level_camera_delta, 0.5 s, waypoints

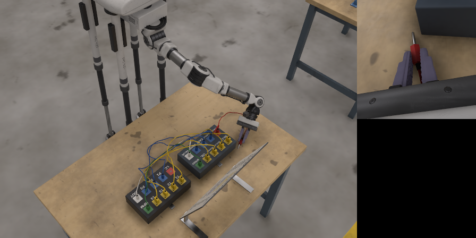R 360 1634 1205, -36 58 -73, -90 0 44, 14. Base. Camera 1649, 1 77 64, 100 -1 0

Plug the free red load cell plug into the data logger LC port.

R497460505501500500486 B500500500
